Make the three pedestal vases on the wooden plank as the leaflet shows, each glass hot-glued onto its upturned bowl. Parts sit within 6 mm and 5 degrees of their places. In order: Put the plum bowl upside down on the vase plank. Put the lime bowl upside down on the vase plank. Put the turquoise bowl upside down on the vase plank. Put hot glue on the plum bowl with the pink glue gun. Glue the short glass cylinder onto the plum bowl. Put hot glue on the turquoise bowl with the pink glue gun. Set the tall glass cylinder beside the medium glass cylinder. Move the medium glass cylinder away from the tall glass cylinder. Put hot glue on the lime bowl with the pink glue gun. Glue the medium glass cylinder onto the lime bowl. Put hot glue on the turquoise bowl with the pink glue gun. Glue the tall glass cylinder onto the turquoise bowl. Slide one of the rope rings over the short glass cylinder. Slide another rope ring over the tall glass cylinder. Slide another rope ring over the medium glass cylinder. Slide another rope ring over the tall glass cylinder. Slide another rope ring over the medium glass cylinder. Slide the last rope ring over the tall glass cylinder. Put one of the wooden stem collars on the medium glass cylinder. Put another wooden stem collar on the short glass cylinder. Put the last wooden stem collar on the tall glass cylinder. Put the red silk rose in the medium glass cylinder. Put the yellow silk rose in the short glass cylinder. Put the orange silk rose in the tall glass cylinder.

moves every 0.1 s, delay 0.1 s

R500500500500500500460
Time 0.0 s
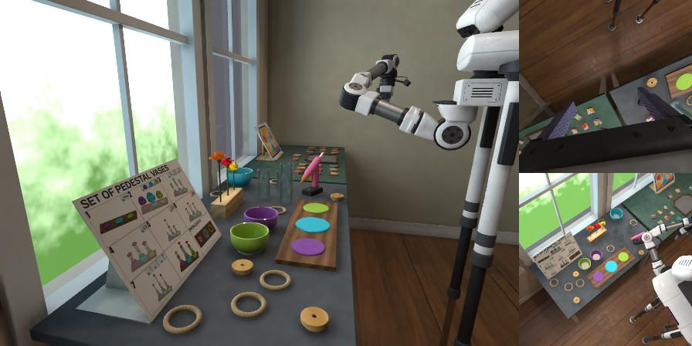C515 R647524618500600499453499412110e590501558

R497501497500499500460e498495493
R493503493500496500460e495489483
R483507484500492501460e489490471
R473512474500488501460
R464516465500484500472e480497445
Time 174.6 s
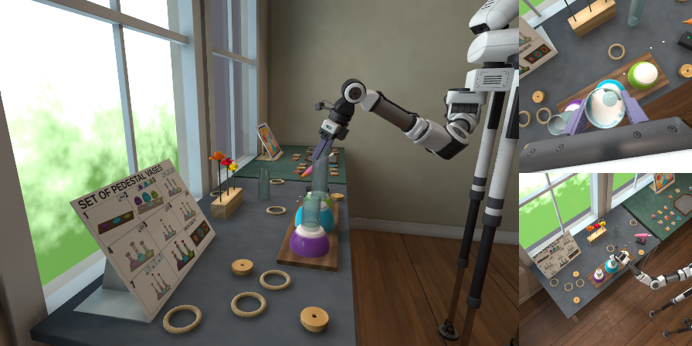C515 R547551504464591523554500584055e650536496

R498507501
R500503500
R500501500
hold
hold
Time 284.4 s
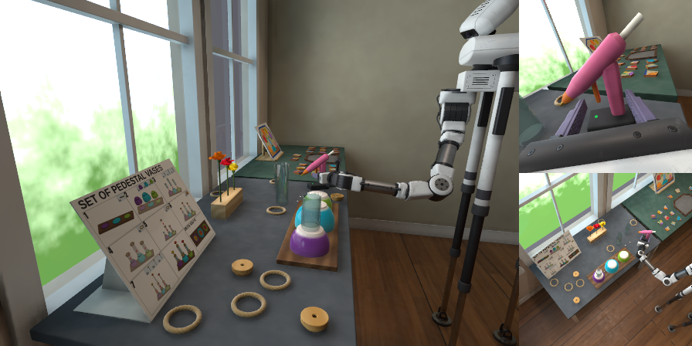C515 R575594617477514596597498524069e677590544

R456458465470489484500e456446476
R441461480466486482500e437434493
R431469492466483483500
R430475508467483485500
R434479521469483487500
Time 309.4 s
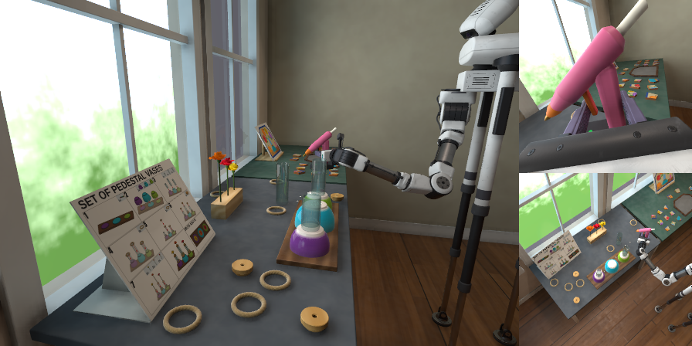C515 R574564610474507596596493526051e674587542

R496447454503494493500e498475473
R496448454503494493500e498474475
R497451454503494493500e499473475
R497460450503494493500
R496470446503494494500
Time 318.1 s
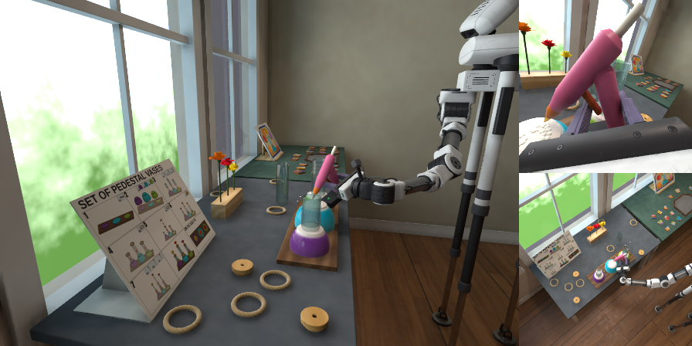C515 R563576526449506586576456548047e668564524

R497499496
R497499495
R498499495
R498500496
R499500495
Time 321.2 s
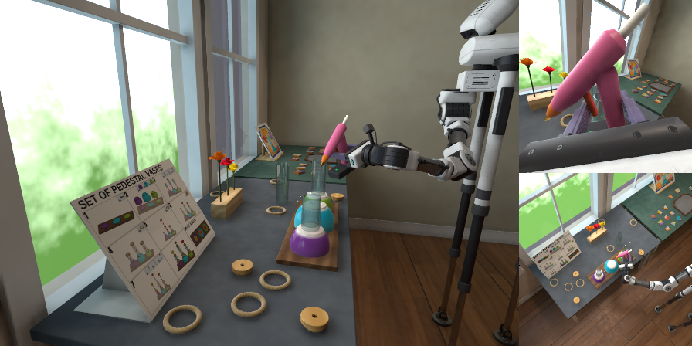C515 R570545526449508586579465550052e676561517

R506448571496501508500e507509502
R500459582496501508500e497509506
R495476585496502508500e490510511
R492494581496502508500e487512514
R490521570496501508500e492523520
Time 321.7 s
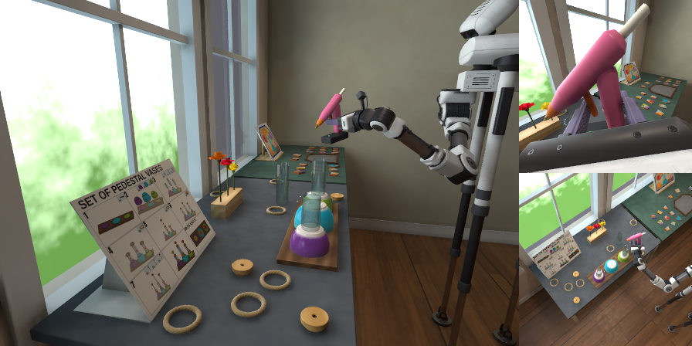C515 R570524564450508586584480551052e678564518

R490547560496501508500e498534526
R491568551496501508500e504542532
R492581546496501507500e509544536
R492586543497501506500e510541539
R492586541498501505500e509536539
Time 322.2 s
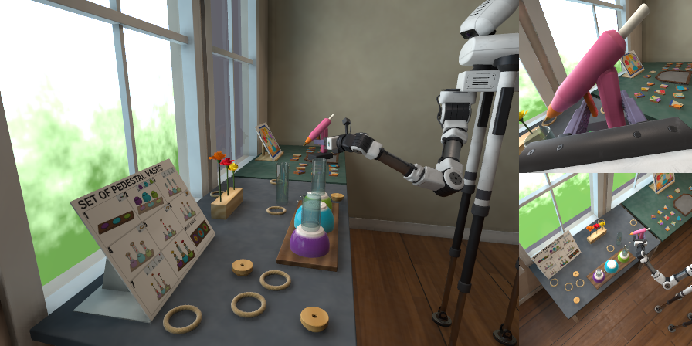C515 R566554593450507586586495550052e678581532

R493580536498500503500e508529536
R495573529e506523531
R497558518499500500500e504515522
R498543510e502509515
R499526503e501505508
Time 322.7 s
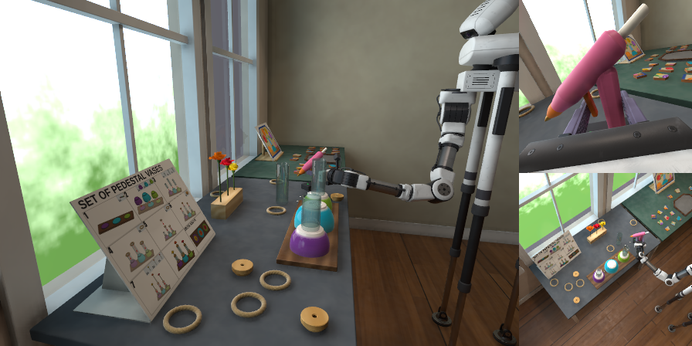C515 R563591608450507587587500550052e681595549

R500516501500500500500e501503504
R501508500
R500506500
R500505500
hold
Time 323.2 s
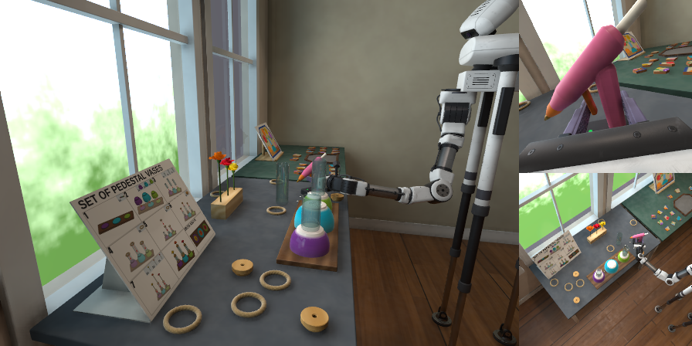C515 R563597609450507587587500550052e682597552

hold
hold
R500501500500500500517
hold
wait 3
R500500500
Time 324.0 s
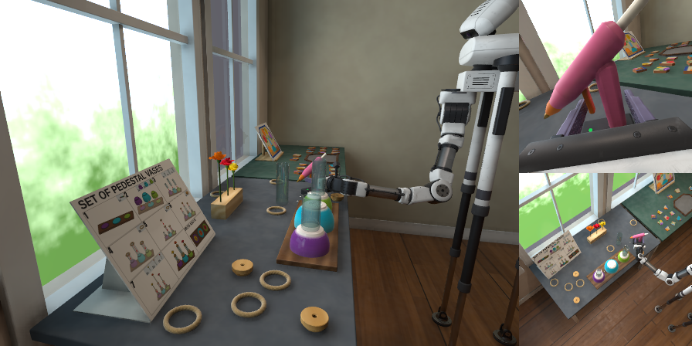C515 R563598609450507586587500550068e682597552

R501500498
R506499489
R511496478499500500500
R512483467497499498500
R508467462495499496500
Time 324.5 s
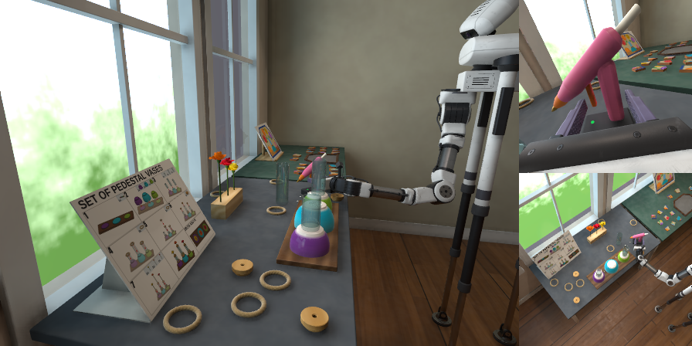C515 R566596603450508586587500550068e684598551

R496446463491498493500e489468456
R485429469487498491500e473449445
R480420472485497490500e464434446
R480418473486497489500e461426454
R479418472486496490500e462419463
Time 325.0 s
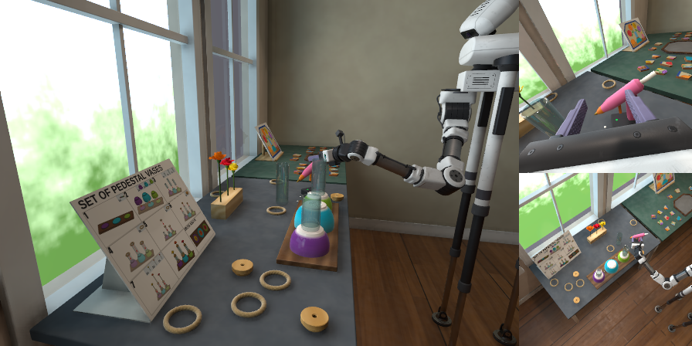C515 R561564585450532580584498554068e677579530

R478423471486496490500e463417475
R471447466486496490500e465425490
R463477460486495490500e465439504
R454511457486495491500e466455515
R448533459487495491500
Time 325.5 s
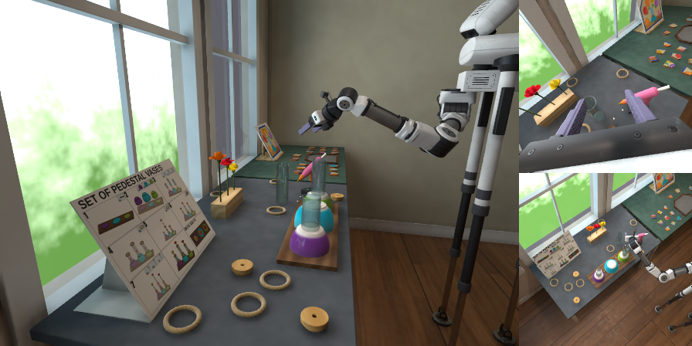C515 R546538567453560565580497561068e658540520

R447543484487495491500
R449543516486495491500
R462535537486496492500
R479526541489497494500
R492515527493498497500
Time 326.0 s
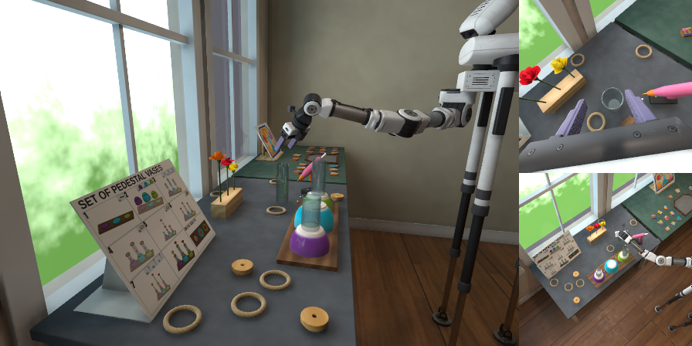C515 R522556569461580546575499566068e636525541

R498507511
hold
hold
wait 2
R500501500
R500502500
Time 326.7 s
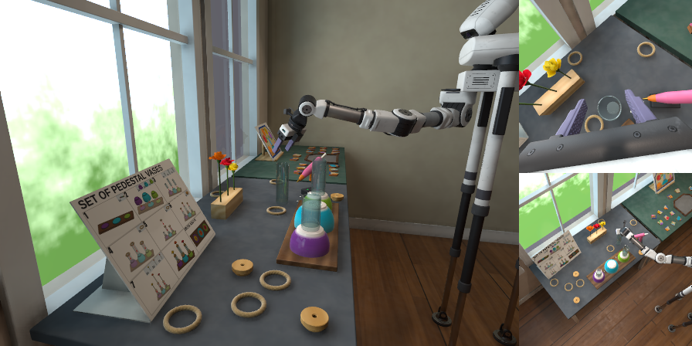C515 R521559573462582542574500567068e633525546

hold
hold
hold
R500506500500500500507e502501498
R500515500e503505497
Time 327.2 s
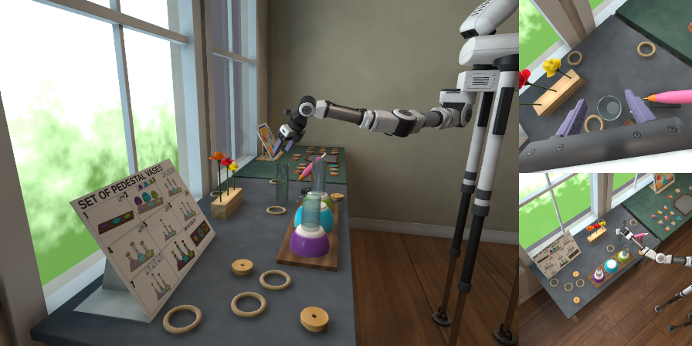C515 R521559573462582542574500567068e633526546

R501524499
R500530498
R500534498
R500533499
R500527499
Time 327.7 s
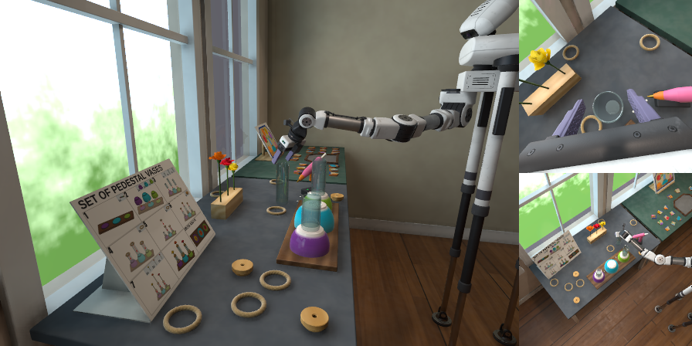C515 R522572573462582542574500567075e634532545

R500519499
R500510500
R501504500
hold
R500500500
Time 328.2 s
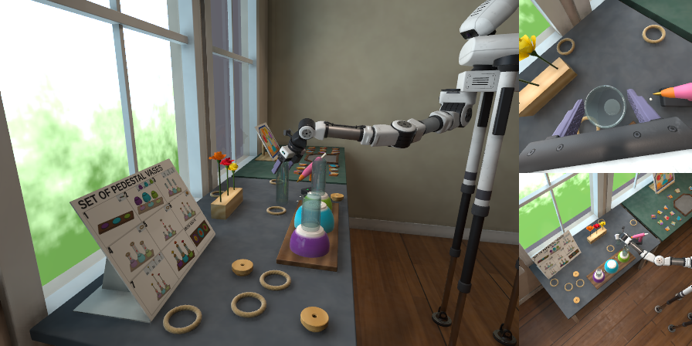C515 R522581573462582542574500567075e635536545

R499499500500500500460
R500499500500500500460
R500500500500499500460
R500501500500499500460
R500501500500500500460
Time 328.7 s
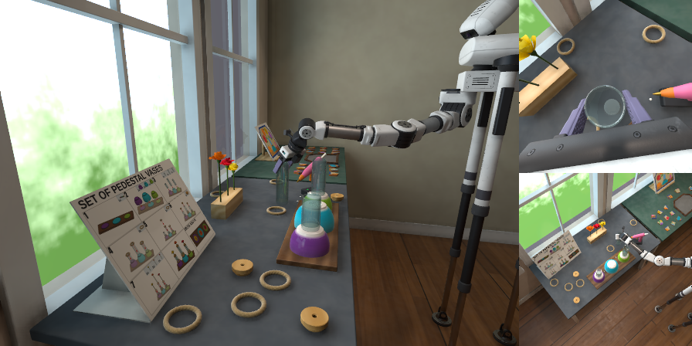C515 R522580573461582542574500568055e635536545

R500500500500500500490
R500499500500500500490
R500489500500500500490
R500475496e499485497
R501458479500496500500e503476489
R503449458500492500500e507472483
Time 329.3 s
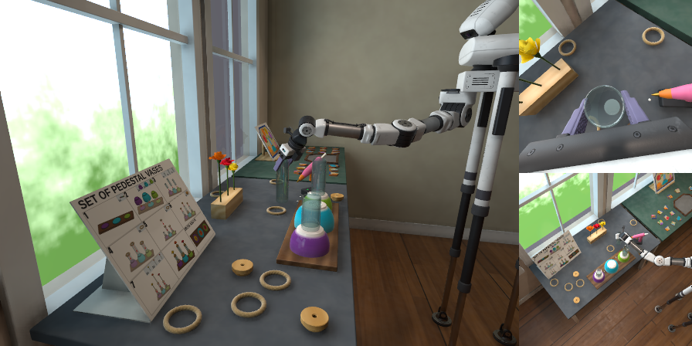C515 R522576572461582542574500568055e635534545

R506450438500487500500e512475477
R509458426501484501500e516478472
R517468419500483501500
R525474418500482501500
R535482420500482500500
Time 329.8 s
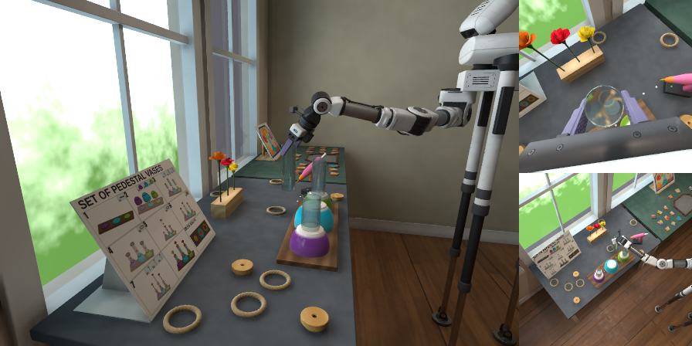C515 R526554541452582532556500583055e642522532

R539490425500483500500
R535503439500486500500e537504468
R526514457500490500500
R514516478500495500500
R505513493
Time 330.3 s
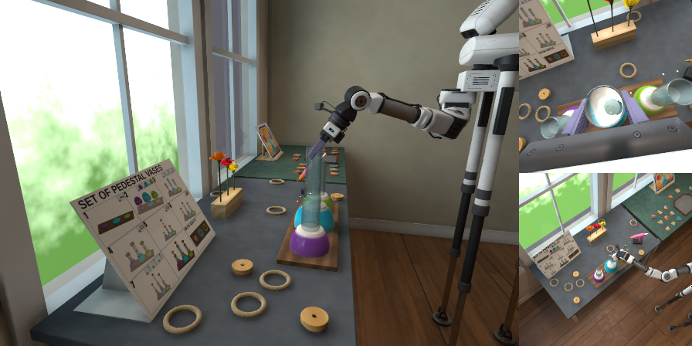C515 R543552506445582518532501595055e662524515

R500507500
R500503501
R500500500
R500500500
hold
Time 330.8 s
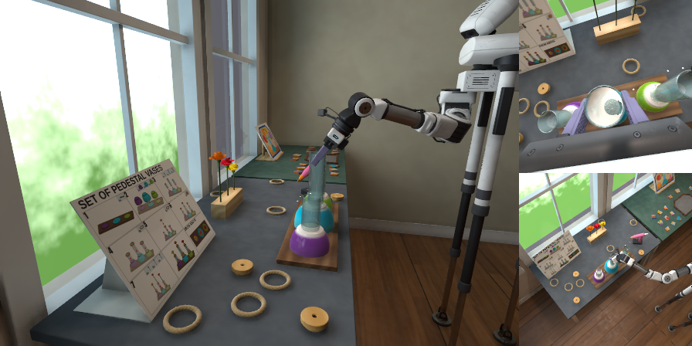C515 R545556505445582517530500595055e663527514

hold
hold
hold
R500501500
hold
hold
hold
hold
hold
hold
R500502500
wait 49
R500501500
R500500500
R500499500
R499497500
R499495500
R498494500
R499493500
hold
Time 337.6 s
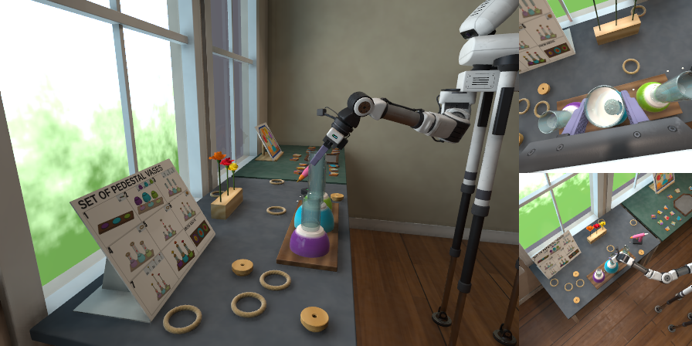C515 R544555505446582517531500595055e662526514

R500496499500499500500
hold
R501498500500500500500
hold
hold
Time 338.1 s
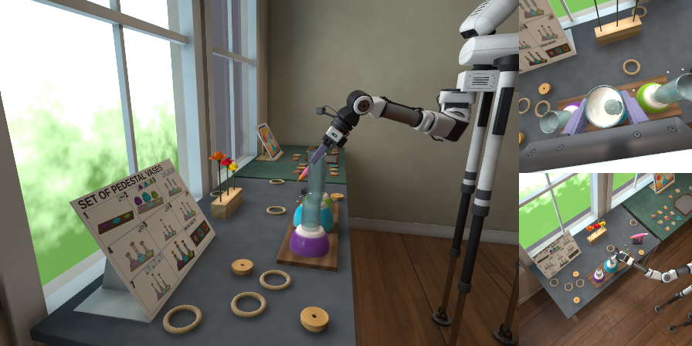C515 R544554504446582517530500595055e662525515

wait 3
R501500500
R501501500
R501502499
R501501499
R501501500
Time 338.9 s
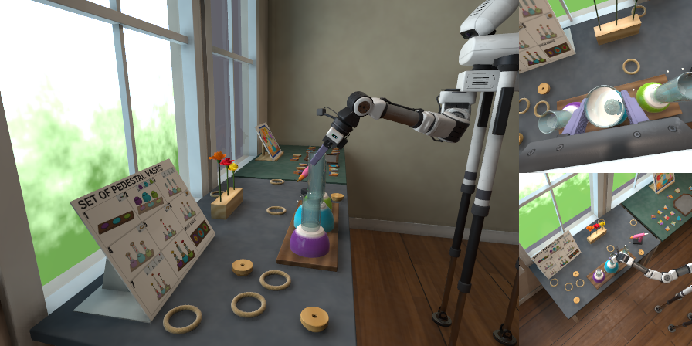C515 R544555505446582517530500595055e662526515

hold
hold
R500501499
hold
hold
R499501500500500500520
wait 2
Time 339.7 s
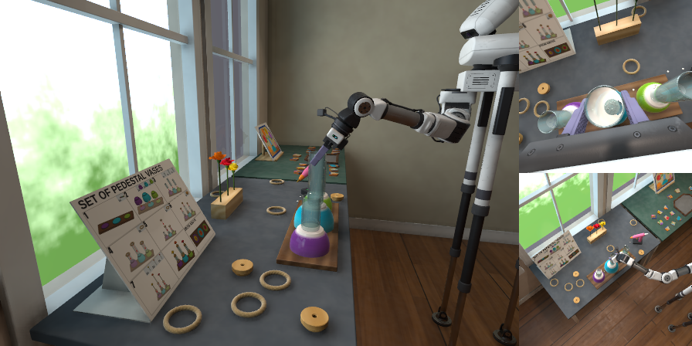C515 R544556504445582517530500595055e662527514

hold
R500501500
hold
R501497500
R502492499
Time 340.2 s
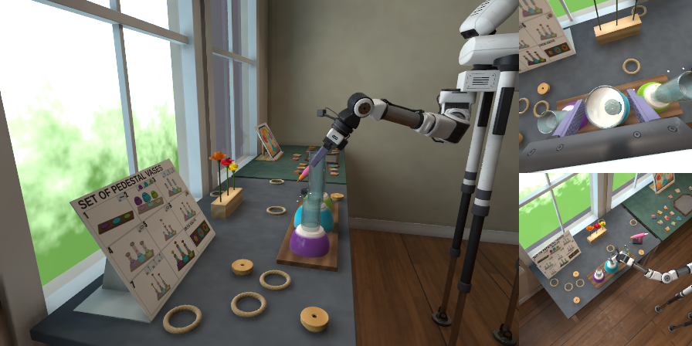C515 R544556504445582517530500595075e662527514

R503483499
R505472499
R506464499e501479498
R505461499e500476500
R503467499e498480502
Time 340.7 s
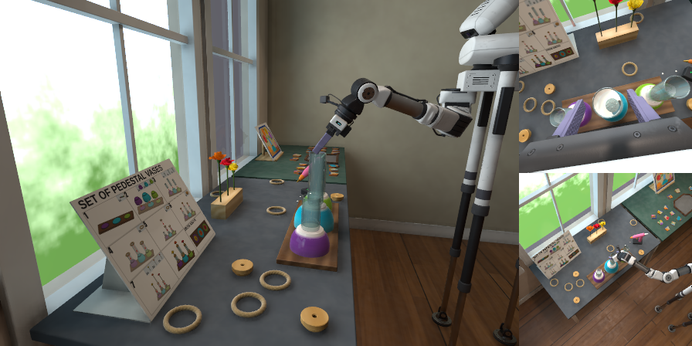C515 R546543504445582517530500595075e663521514

R502478500e497487502
R500488500
R500495500
hold
hold
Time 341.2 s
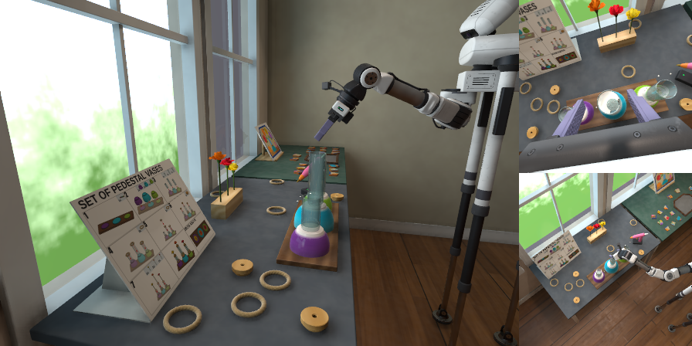C515 R547535504445582517530500595075e662515515

hold
B501501500
B501505500
B501510500
B500515500
B501520500
B501525500
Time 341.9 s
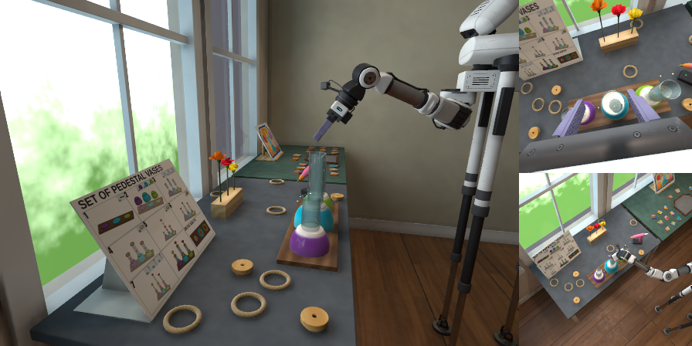C515 R545535501445582517530500595075e660515511

B502529500
B502533500
B502536500
B502539500
B502541500
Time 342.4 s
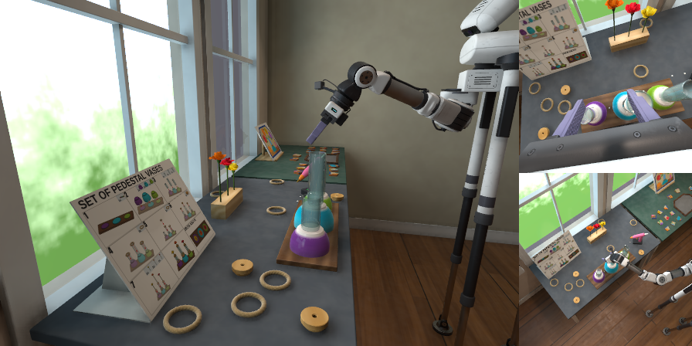C515 R537535487445582517530500595075e653515498

B502543500
B502544500
B503545500
B503545500
B503544500
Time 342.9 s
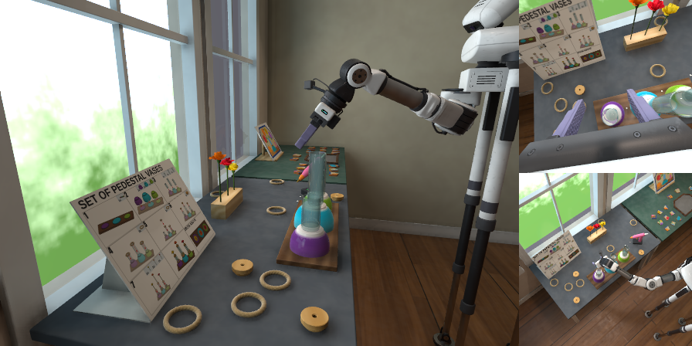C515 R526535467445582517530500595075e642515478

B502543500
B502541500
B502538500
B502534500
B502531500
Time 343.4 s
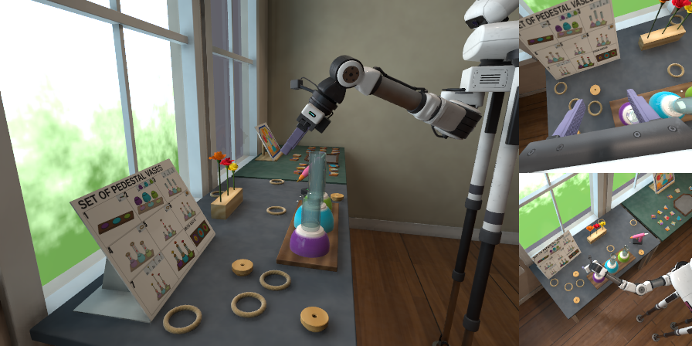C515 R515535448445582517530500595075e631515459

B501527500
B501523500
B501518500
B501513500
B500507500
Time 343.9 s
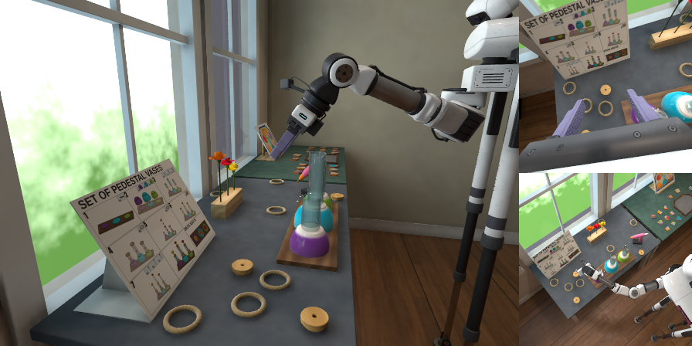C515 R509535436445582517530500595075e624515447

hold
hold
hold
hold
hold
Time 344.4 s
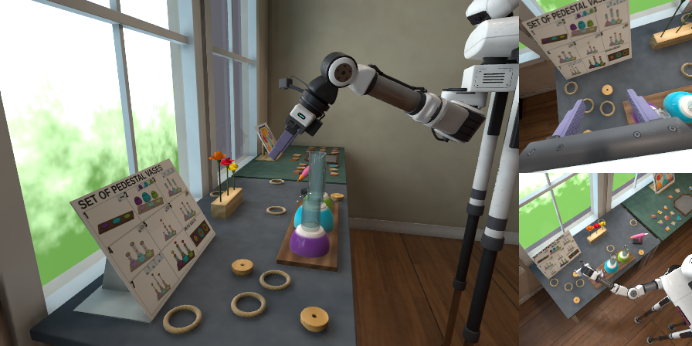C515 R508535435445582517530500595075e623515446

hold
hold
R500506500500500501530
R500515499501500503500
R500529497501499505500
